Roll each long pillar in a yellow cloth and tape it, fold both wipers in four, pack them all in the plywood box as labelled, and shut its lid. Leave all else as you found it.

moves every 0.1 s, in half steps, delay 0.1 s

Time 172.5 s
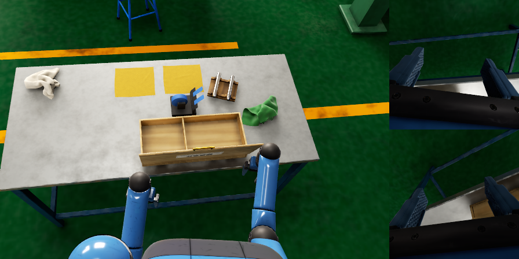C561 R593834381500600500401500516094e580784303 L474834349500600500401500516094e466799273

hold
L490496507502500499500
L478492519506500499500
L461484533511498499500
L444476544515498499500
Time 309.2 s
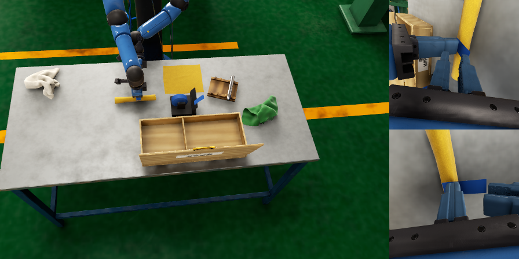C561 R456854493498598517489483598000e431788558 L456846502508561421495580560018e505801608

R500508504
R498510501
R500508500
R500506500
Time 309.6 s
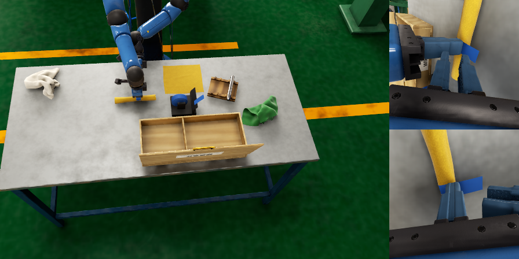C561 R456855493498599517489483598000e431788558 L456845502508561421495580560018e505801608

R499506498
R500506496
R501506493
R500506491
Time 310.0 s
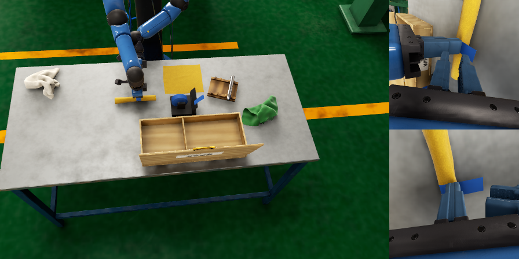C561 R456856492498599517489483598000e431788557 L456845502508561421495580560018e505801608

R500506491
R500506491
R501506488
R501506488
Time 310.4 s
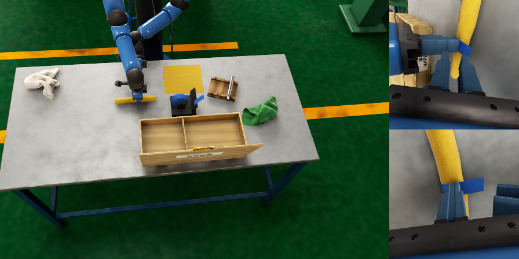C561 R456856490498599517489483598000e432786554 L456845502508561421495580560018e505801608

R500506491
R500506491
R499506489
R499506489
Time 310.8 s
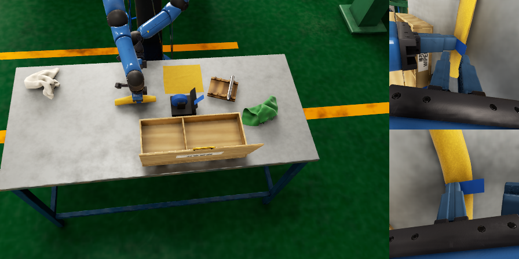C561 R457856487498598517489483598000e432783551 L456845502508561421495580560018e505801608

R501504488
R501504488
R501504488
R500504491
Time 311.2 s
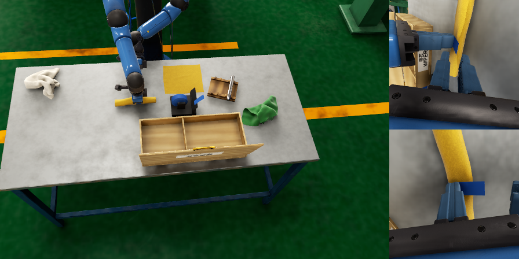C561 R457856484498598517489483598000e433781548 L456846502508561421495580560018e505801608

R501502493
R500500496
R500500496
hold
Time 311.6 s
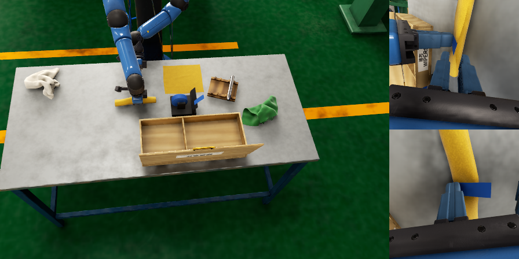C561 R457857483498598517489483598000e434779547 L456846502508561421495580560018e505801608

hold
hold
R501492502 L516494505502506499500
R501482502497500499500 L533490510504512500506
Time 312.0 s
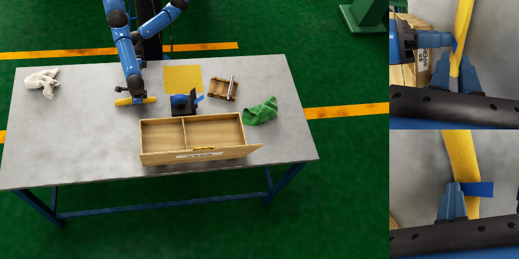C561 R457856483498598517489483598000e434779547 L458845502507561421496579561018e506801609

R500476500496502500500 L552486515509518500500
R500474500496504500500 L562482519512524501511
R501478502496512500500 L564482518513526500500
R501486502494524501500 L559484516513526500504
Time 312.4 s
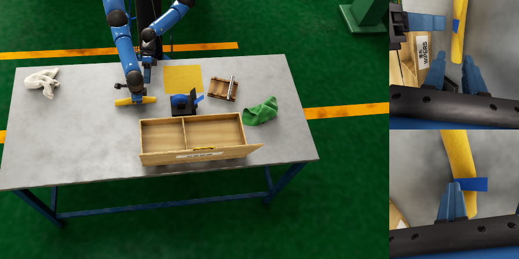C561 R457851483499599514494486599000e432783550 L470842506494568427506574567029e515803617

R500492504494530501500 L552486515512528498500
R500492504494532501500 L548488513511528494505
R499492507494532501500 L544490510510528493500
R500494509494532501500 L542490511511528492505
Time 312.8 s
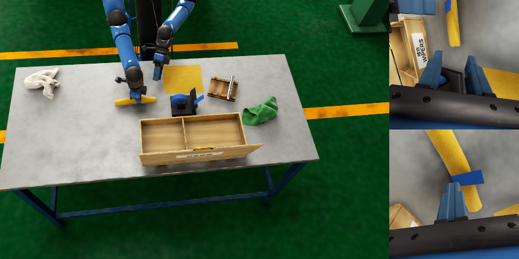C561 R457849484501600508518491598000e431786555 L481839509481574435523567570038e519804622

R501496511494532501500 L542490511512528493500
R500496509494532501500 L542490511511528494505
R499498507496532502500 L540490510510528493500
R499500507496532502500 L535492510510530493504
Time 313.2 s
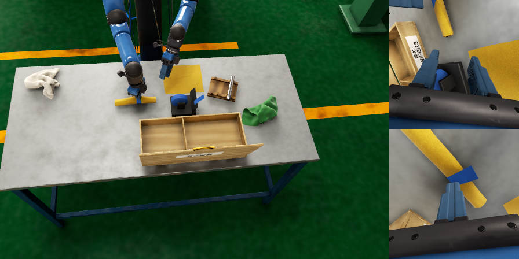C561 R457848486501600504541496591000e430789559 L490837511472580447541560568048e519804620

R499502507498532501500 L533494510512530493500
R498500505498534501500 L530494509512528493505
R500498504498534501500 L527496508512528493500
R499500507498532501500 L523496505510528493500
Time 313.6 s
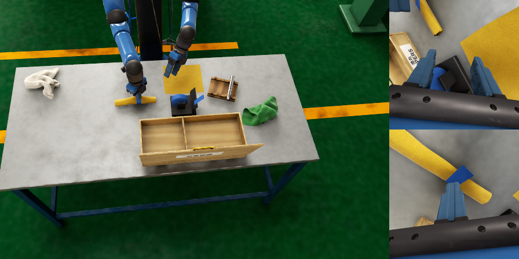C561 R457848487501600502563498577000e430791562 L497835513465585461559552562057e520803614

R498500505498532501500 L518498504508522493500
R498500505501532502500 L511498503507516496500
R500500504501532502500
R500498504498534501500 L500500500502502499503
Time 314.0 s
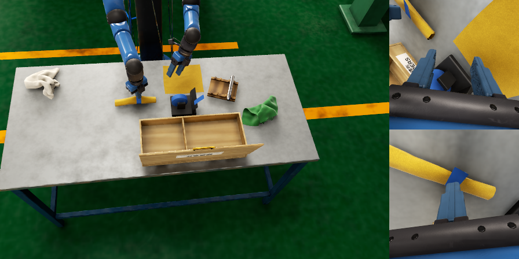C561 R457849488500600501580499560000e429791563 L499835514464588469568548556057e520802610

R499498507498534501500
R499500507498532501500
R499502507500532500500 L501498502
R499502507500532500500
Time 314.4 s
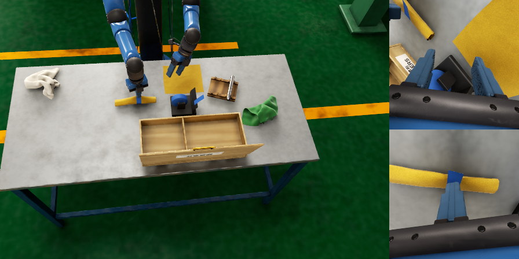C561 R457849490500600500593500537000e429792565 L499835514464588470568547556060e520802609

R500504504500532500500
R500506504500532500500
R500504504500526500500 L500500500
R500502504500518500500
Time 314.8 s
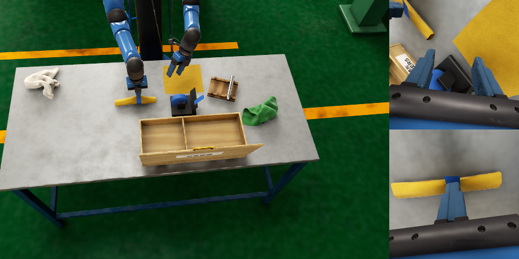C561 R457850491500600500599500515000e429793566 L500835514464588470568547556060e520802609

R499502503500510500500
hold
hold
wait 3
R500508500
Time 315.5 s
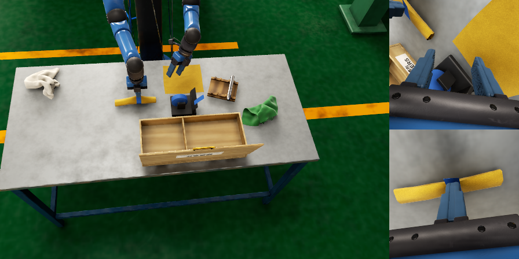C561 R457850491500600500599500511000e429793566 L500835514464588470568547556060e520802609

R500516500
R500520500
R502520499
R502516499
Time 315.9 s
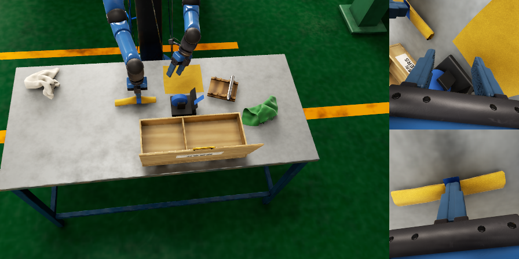C561 R457854491500600500599500511000e429793566 L500835514464588470568547556060e520802609

R500512500
R500508500
R500504500
R499504498
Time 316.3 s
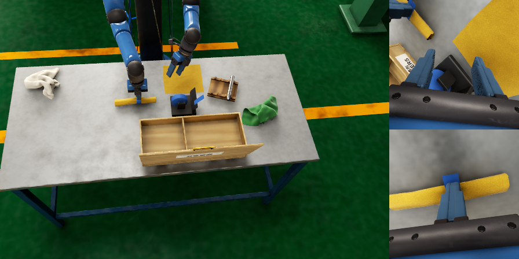C561 R457856491500600500599500511000e429793565 L500835514464588470568547556060e520802609

R501504493
R501504488
R501504486
R501504486
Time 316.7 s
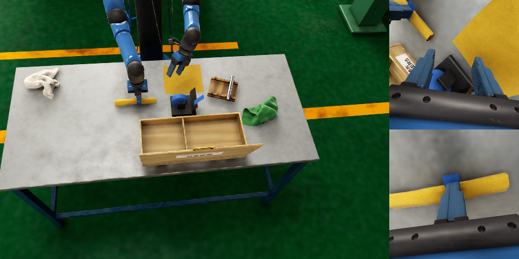C561 R457856489500600500599500511000e430792563 L500835514464588470568547556060e520802609

R501504486
R500504484
R500506484
R501504486
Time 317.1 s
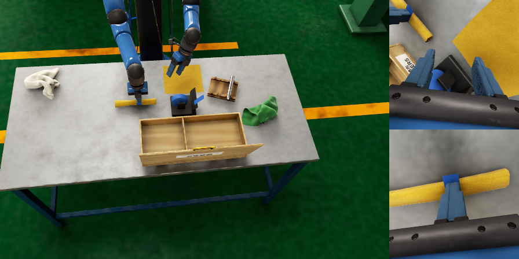C561 R457856486500600500599500511000e431790560 L500835514464588470568547556060e520802609

R500504487
R499504485
R500504484
R500506484
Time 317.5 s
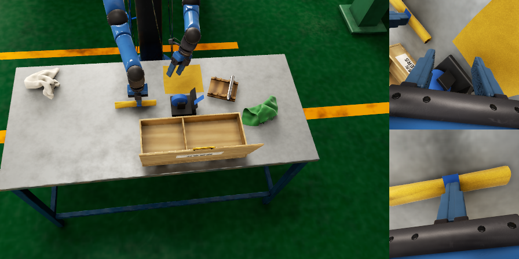C561 R458856483500600500599500511000e431787557 L500835514464588470568547556060e520802609

R500504484
R501504486
R501506486
R500506484
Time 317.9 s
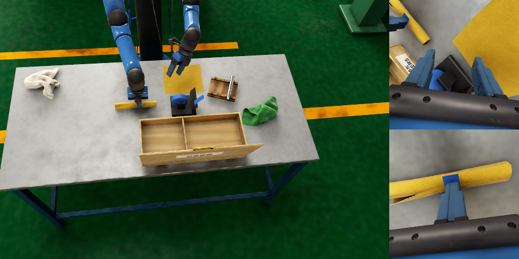C561 R458856479500600500599500511000e432785553 L500835514464588470568547556060e520802609

R500504487
R500504491
R501504493
hold
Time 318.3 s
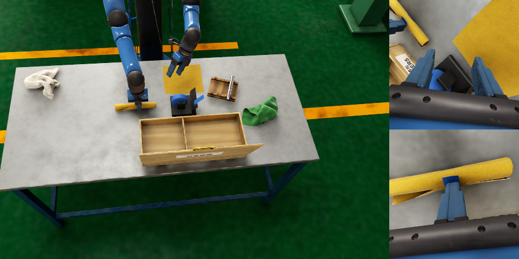C561 R458856476500600500599500511000e433782550 L500835514464588470568547556060e520802609

hold
hold
hold
hold
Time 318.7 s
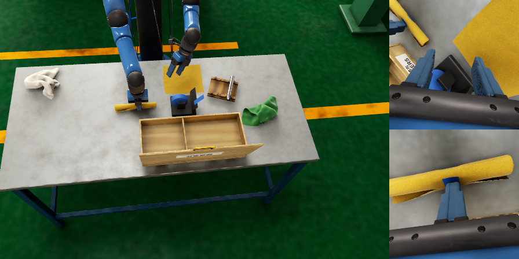C561 R458856476500600500599500511000e433782550 L500835514464588470568547556060e520802609

R500500500
R500498500
R500492500
R499488503
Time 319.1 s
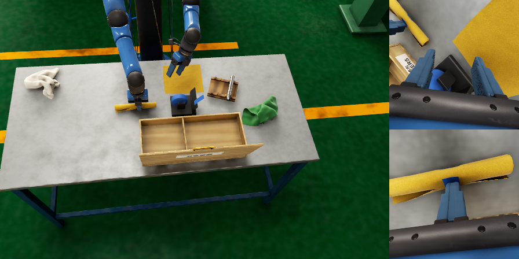C561 R458856476500600500599500511000e433782550 L500835514464588470568547556060e520802609

R499490507
R498494513
R499494519
R498496522
